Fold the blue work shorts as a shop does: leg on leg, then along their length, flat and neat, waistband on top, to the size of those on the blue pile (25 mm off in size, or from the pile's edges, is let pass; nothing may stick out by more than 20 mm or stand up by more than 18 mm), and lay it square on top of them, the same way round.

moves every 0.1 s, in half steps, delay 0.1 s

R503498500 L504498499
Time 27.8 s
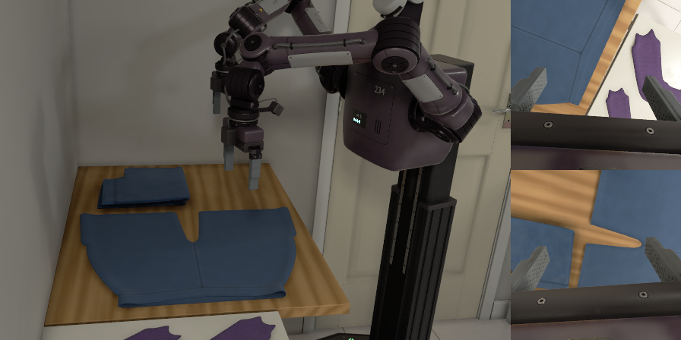C522 R484627670500600500547500412110e531542727 L496629561500600500547500412110e571548551

R495494510500502500500
R484488523500506500500
R473482536500510500500 L503500500
R466478545500512500500
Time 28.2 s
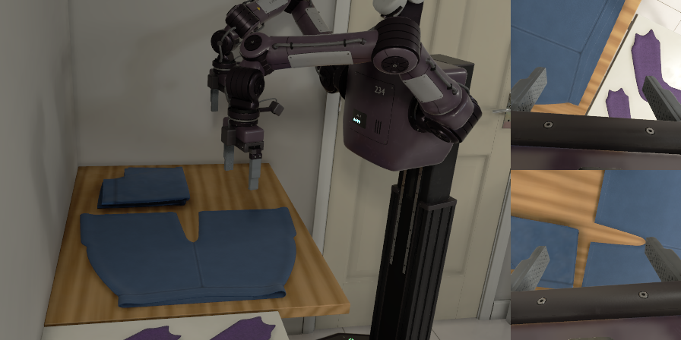C522 R480625674500600500543500410110e532542728 L496629561500600500547500412110e571548551

R458474552501512501500
R455472558501514501500e505488490
R454472559500516500500e509476478
R453470561501516501500e504476472
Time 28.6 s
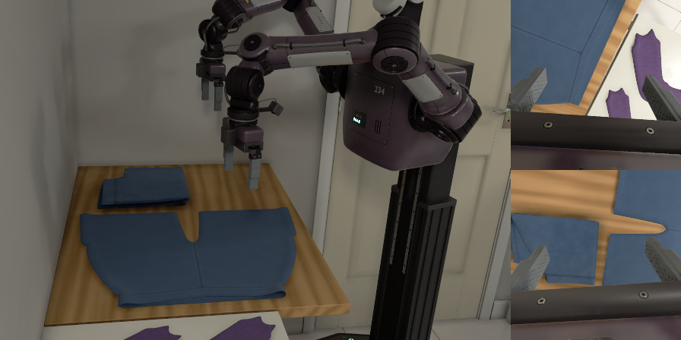C522 R471621685500600499535499406110e534541728 L496629561500600500547500412110e571548551

R453470561501514501500e494486473
R454472559500514500500
R455474558501514501500
R458476555501514501500
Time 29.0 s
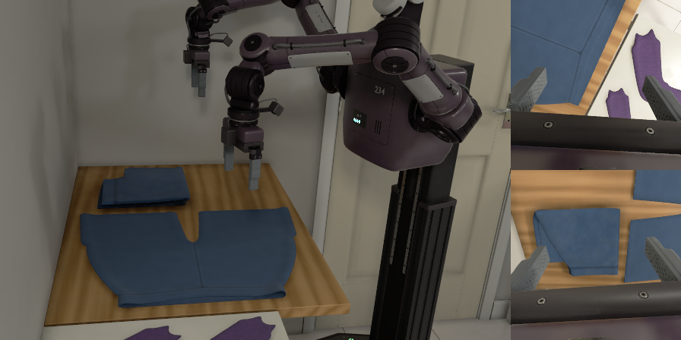C522 R460615699500600499524499403110e534538723 L496629561500600500547500412110e571548551

R464476547501512501500
R472480537501510501500
R482486525501508501500
hold
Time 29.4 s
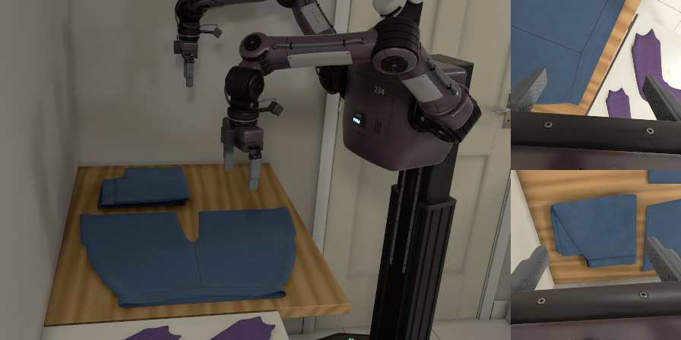C522 R452610709500600500515500401110e530537718 L496629561500600500547500412110e571548551

R503498500500500500500
R504498499
hold
R505500490 L514504501
R506504478500498503500 L533514500501502499500
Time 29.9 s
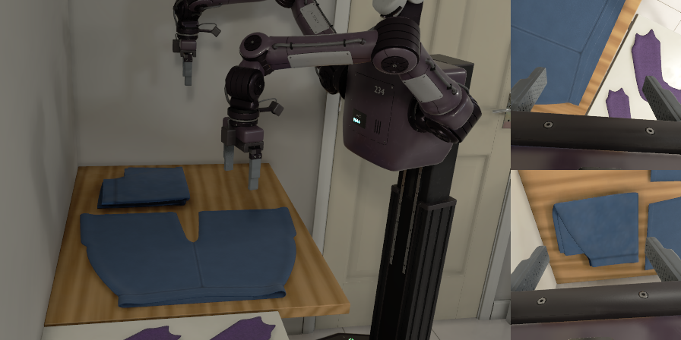C522 R452610710500600500515500401110e529537718 L496629561500600500547500412110e572548551

R510506466500496503500 L547520497502504496500
R513506461498494504500 L557524499502504496500
R511508457498494504500 L561528501503504494500
R512510454498494504500 L566532501503504494500
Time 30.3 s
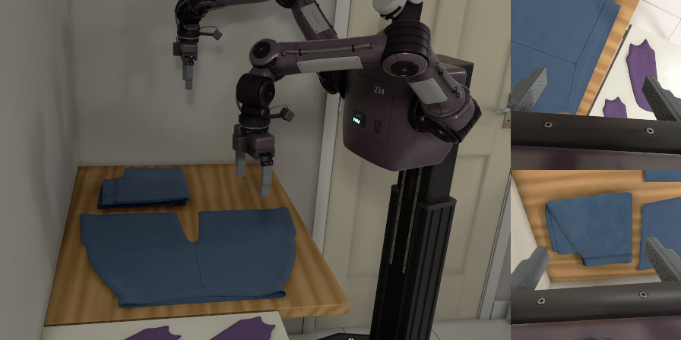C522 R453612702498600499518500402110e530538720 L506634561503600501544500410110e578549542

R510512449498494504500 L571536503503506494500e531508466
R512512445498494504500 L575538501503506494500e531508469
R512512442498494504500 L579538500504506493500e532512467
R513514441498494504500 L582540500503504492500
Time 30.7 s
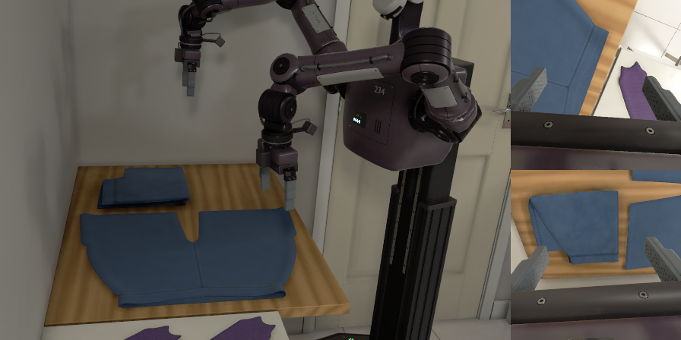C522 R454614692495600499522500402110e530538721 L519641561507600502541499409110e584550536

R515514440498492504500 L582540500503504492500
R512514440497492506500 L583540502504506493500
R512514440497492506500 L583540502503506494500
R513512441500492506500e478514491 L583540502502506493500e532516479
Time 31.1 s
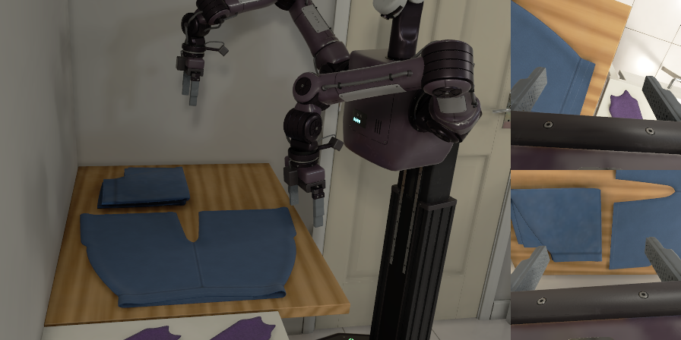C522 R456618679492600497527499404110e528539720 L537650561512599505537500407110e593555528

R513512441500492506500 L581540502503506492500e529514481
R512514442497494506500 L578538501504506493500
R510512447497494506500 L575536501503506494500
R513510450498494504500e475512485 L572534501502504493500
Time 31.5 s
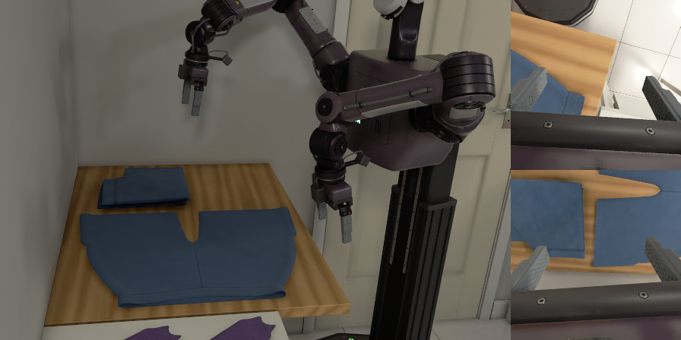C522 R458621666488599496532500405110e524541718 L554659561518598506533500406110e601559522

R510510452498494504500e474516483 L566532501502504493500e523536478
R507510458497494503500e477512484 L561530501503504494500e526540478
R508508462499494501500e478514485 L552526500502504496500
R508506468500496503500e481512485 L547522500502504496500
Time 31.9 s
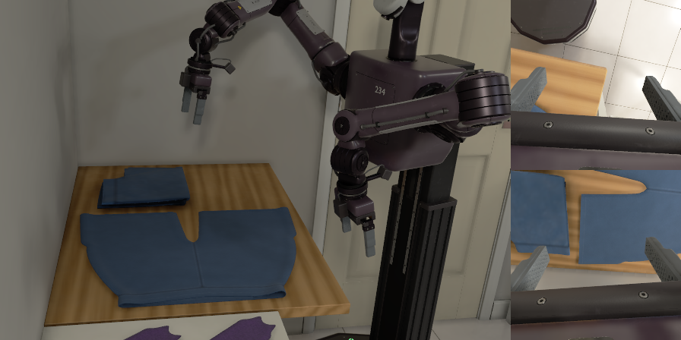C522 R460624654485599494537500407110e519544715 L570667561523597507530500404110e609567517

R506506480500498503500 L532514503
R503502492 L515504502
hold
R501498501
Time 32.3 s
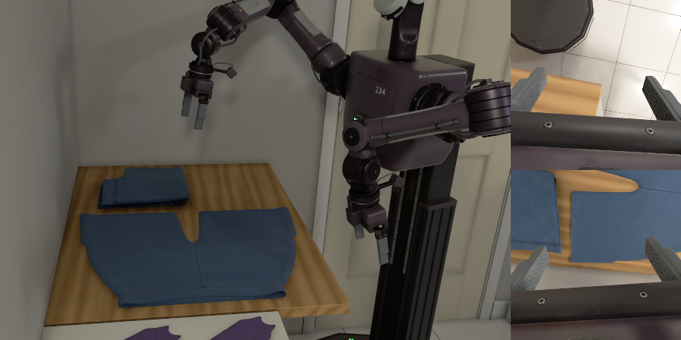C522 R460625650484599494539501408110e517545714 L576670561524597508528501404110e611569516

hold
hold
R504498502
R506496503
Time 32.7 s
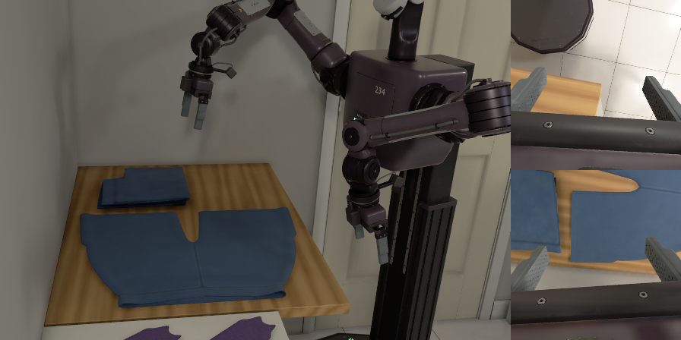C522 R460625650484599494539500408110e517545714 L575670561524597508528500404110e611569516

hold
hold
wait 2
R501498504
R498496513499504501500
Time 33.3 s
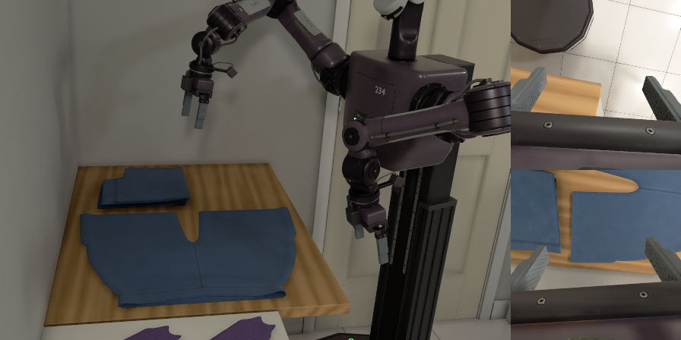C522 R461625650484599494539500408110e518545714 L575670561524597508528500404110e611569516

R494496522498508504500
R489494532497512506500
R484492542496516507500
R483494552496520507500e513506529
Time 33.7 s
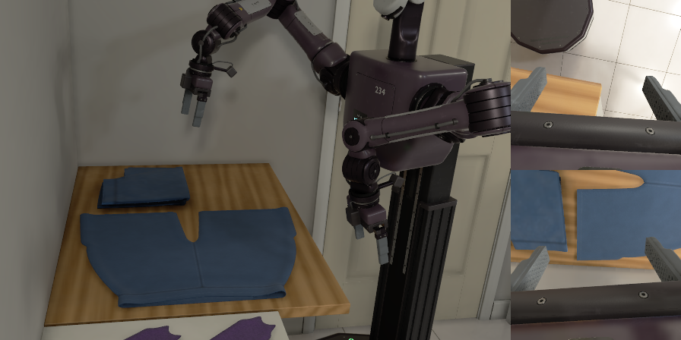C522 R458624656481598493532500405110e520547720 L575670561524597508528500404110e611569516

R484494559497524508500e517506533
R483496564495528510500e518514540
R485500569493530510500e519522547
R489506570491530508500e521528549
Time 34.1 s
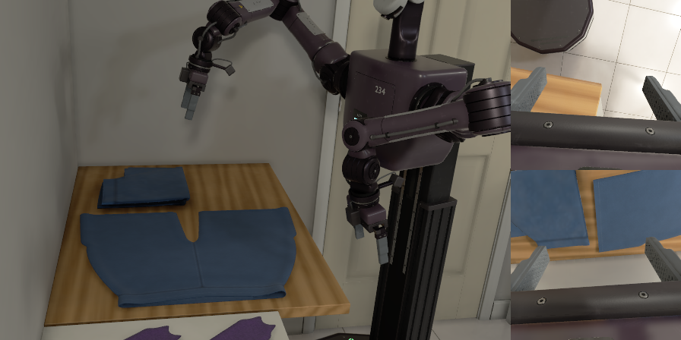C522 R454623669473596494513498401110e524550730 L575670561524597508528500404110e611568516

R493514569491532508500e521536549
R496520566490532507500e519544550
R501526559487532504500e518550549
R504534548486530502500e517554544
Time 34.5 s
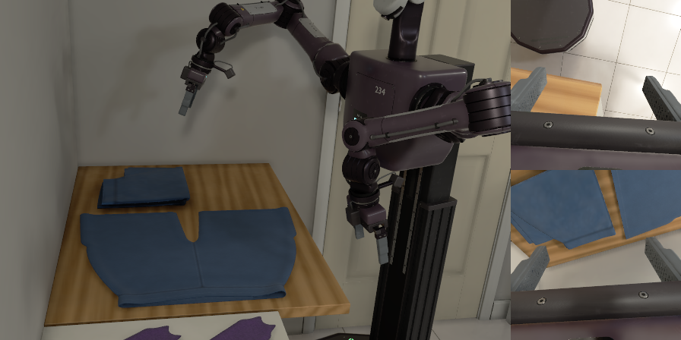C522 R453626682467594494492491401110e529557739 L575670561524597508528500404110e611569516

R509542536486526502500e514558539
R509548522484522501500
R511552506483516497500
R512556492482512492500e497568517
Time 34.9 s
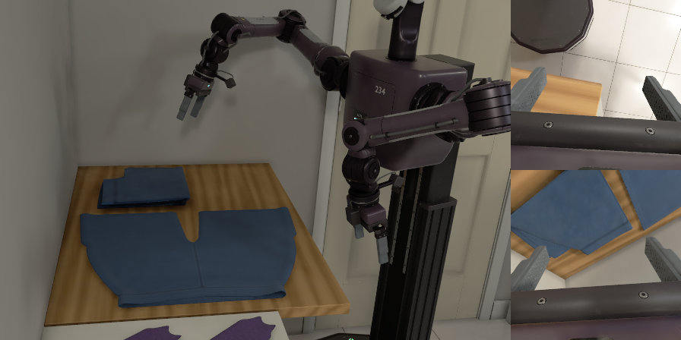C522 R454636690464593490473479406110e532572748 L575670561524597508528500404110e611568516

R511556476482506492500e490572510
R513558461483500491500e483574502
R515556445482494489500e475570491
R518556431483490488500e471574483 Le499500501
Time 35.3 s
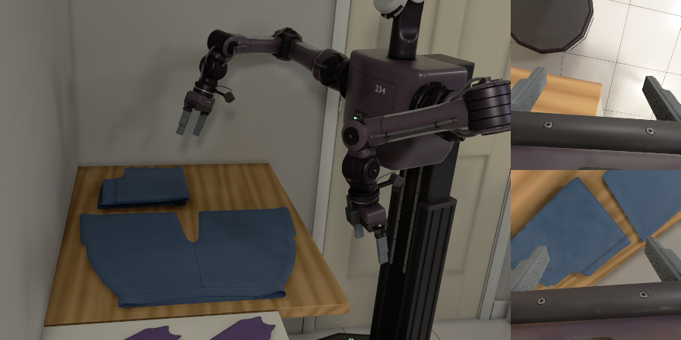C522 R456650684470593477467467412110e529590750 L575670561524597507528500404110e611569516

R518548420486486491500e463568475
R519542400488480492500e455564463
R522536395492478494500e451550456
R524526396494476497500e451538450
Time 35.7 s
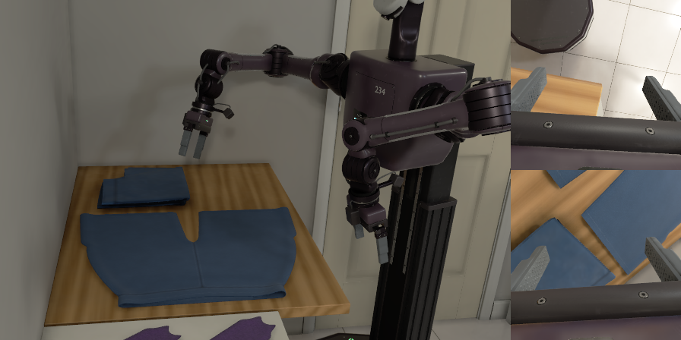C522 R459661665480591464475460412110e520603743 L575670561524597507528500404110e611568516

R525518398497474500500e450526446
R528514401499474501500e451512444
R527508406501472504500e450506437
R526504413505472506500e453496437
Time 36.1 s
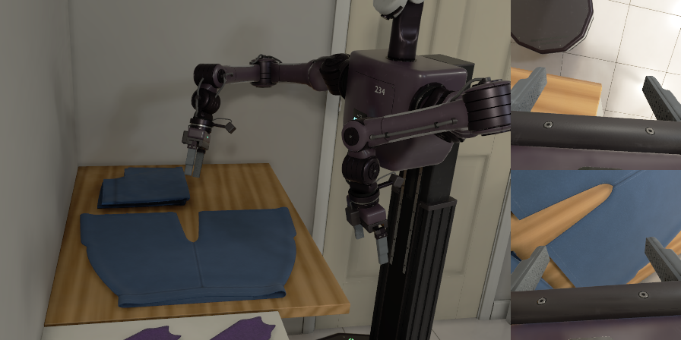C522 R463665645487591459490458410110e512606734 L575670561524597508528500404110e611568516

R523500422508472509500e454488433
R521496431510474510500e460478436
R515496443512476513500e464468438
R510494452512478516500e470464441
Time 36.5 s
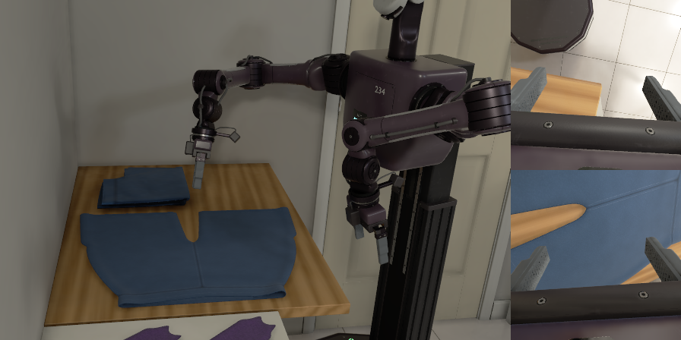C522 R467665627491592463512464408110e502603721 L575670561524597508528500404110e611568516

R506492462512478516500e475464444
R502490470514480515500e479460448
R497490479515484516500e486462453
R492488483514486517500e489460456
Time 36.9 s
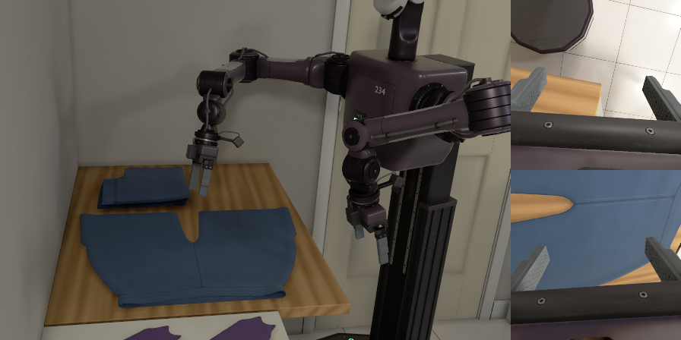C522 R468664618485594471531476408110e496595710 L575670561524597508528500404110e611568516

R491488487512488516500e492462459
R489486494512490513500e494468464
R489488497511492512500e497470470
R489490500508492512500e498474472
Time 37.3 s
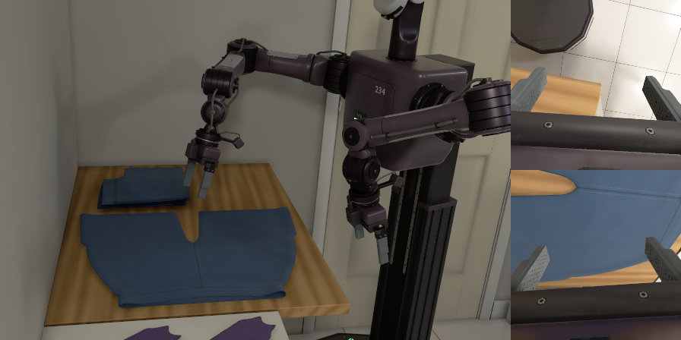C522 R465662615477595479542490410110e494586702 L575670561524597508528500404110e611568516

R492490500507494510500e499480479
R493490501507496507500e499486482
R496494501504498504500e500488489
hold
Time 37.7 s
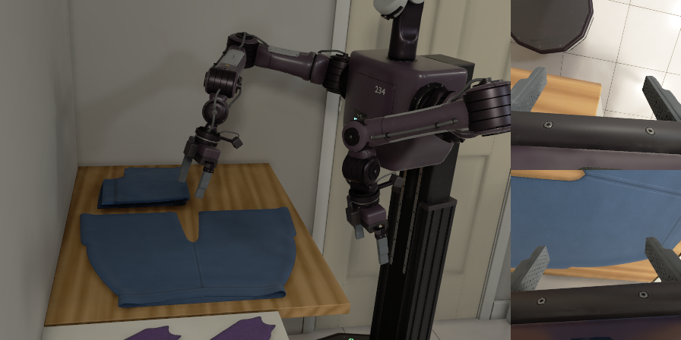C522 R463660615471594484546499411110e494582698 L576670561524597508528500404110e611568516

R501498501501500501500
hold
hold
L485496490498498504500
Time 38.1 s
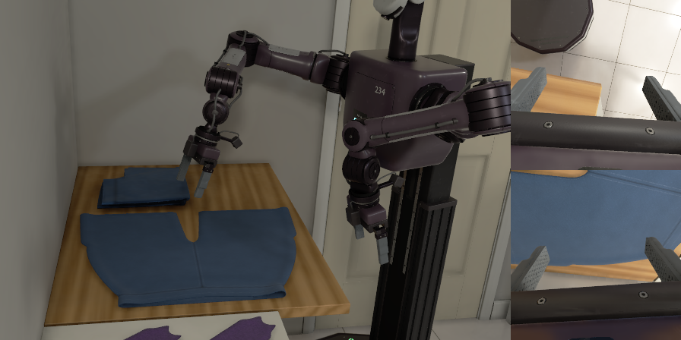C522 R462660614470594485547500412110e494580697 L575670561524597508528500404110e611568516

L467492479497496508500
L453488473494494511500
L445488467492492515500
L441486462492492515500
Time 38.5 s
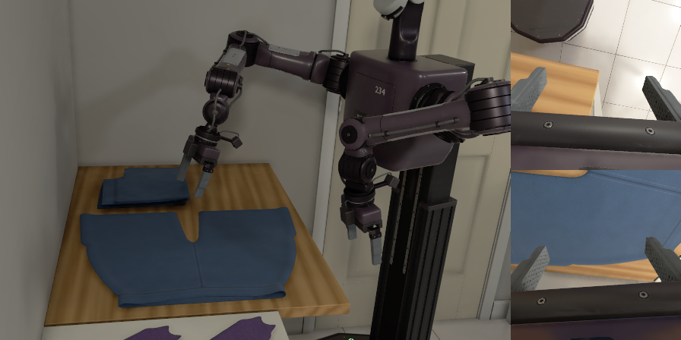C522 R462660614470594485547500412110e494580697 L569669557519598506531500405110e611568516

L436484461492492518500e494488505
L431484458491492519500
L431484455492492518500
L432484456492492518500e487512498
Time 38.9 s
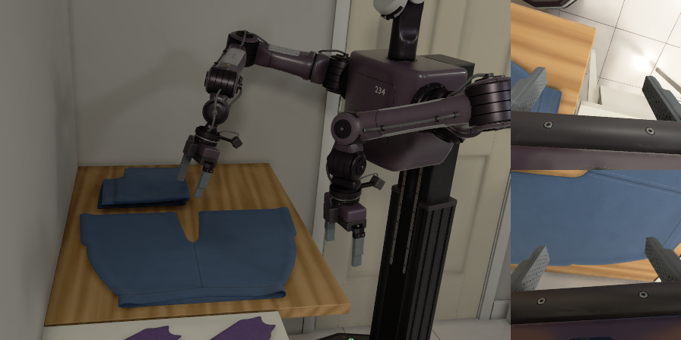C522 R462660614470594484547500412110e494580697 L552665547504600500538499407110e610566517

L434484458492492518500e490516495
L439484461491492517500
L443484465492492515500
L452486471494492514500
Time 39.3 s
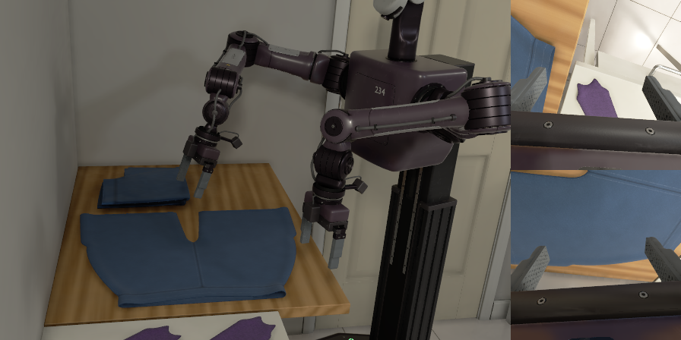C522 R462660614470594485547500412110e494580697 L539662538493600496543499410110e609568516

L464490476494494511500
L481494488
L494496497500500503500
hold
